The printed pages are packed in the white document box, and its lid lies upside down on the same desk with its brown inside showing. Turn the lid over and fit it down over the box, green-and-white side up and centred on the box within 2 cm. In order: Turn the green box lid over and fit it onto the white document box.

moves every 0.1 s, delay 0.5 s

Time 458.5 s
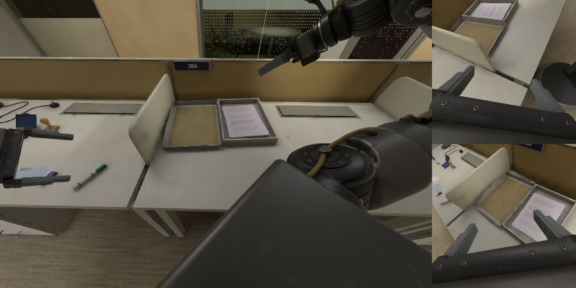C547 R542541367439565546561501579110e631527308 L404577308564562545531533411110e361540212

hold
R500498500 L500498500
R500495500e500495500 L500495500e500495500
R500489500e500489500 L500489500e500489500
R500484500e500484500 L500483500e500483500
R500479499e500480500 L500479499e500480500
R500475499e499476500 L500475500e500476500
R500474500e499475499 L500474500e500476500
R500477500e500478500 L500478500e500479500
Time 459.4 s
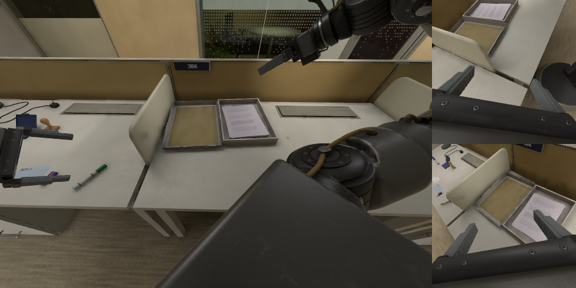C547 R542540368439565546561501579110e631527308 L404577308564562545531533411110e361540212

R500478500e500478500 L500478500e500479500
R500478500e500478500 L500478500e500478500
R500479500e500479500 L500478500e500478500
R500480499e500480500 L500480499e500480500
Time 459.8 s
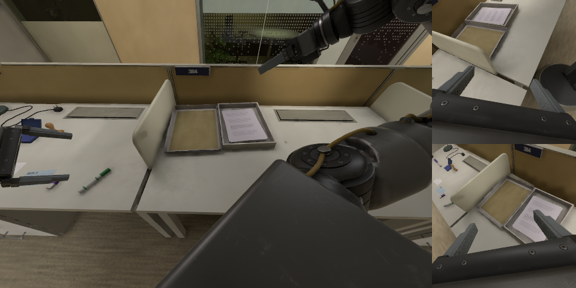C547 R542539368439565546561501579110e630526308 L404576308564562545531533411110e361539212

R500479500e500479500 L500479499e500479500
R500479500e500479500 L500479500e500479500
R500478500e500479500 L500479500e500478500
R500479500e500479500 L500480500e500479500
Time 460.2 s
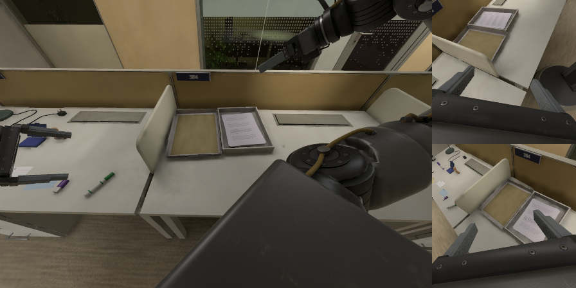C547 R542539368439565546561501579110e630526308 L404575308564562545531533411110e361539212

R500478500e500478500 L500478500e500479500
R500479500e500479500 L500479500e500479500
R500479499e500480500 L500479500e500480500
R500481499e500481500 L500481500e500481500
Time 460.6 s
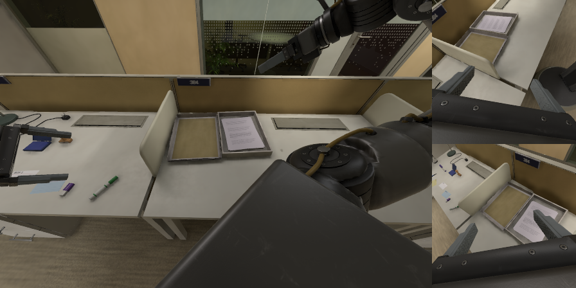C547 R542539367439565546561501579110e630526308 L404576308564562545531533411110e361539212

R500481500e500481500 L500481500e500481500
R500481500e500481500 L500482500e500481500
R500480500e500480500 L500480499e500480500
R500480500e500480500 L500479499e500480500
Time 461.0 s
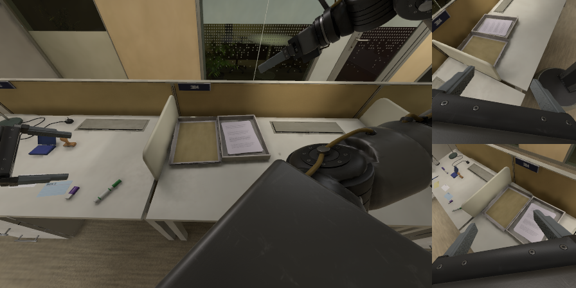C547 R542539367439565546561501579110e630525308 L404575308564562545531533411110e361539212

R500480500e500480500 L500480500e500480500
R500481500e500481500 L500482500e500481500
R500485500e501484501 L500485500e500483500
R500490500e501489501 L500490500e499487500
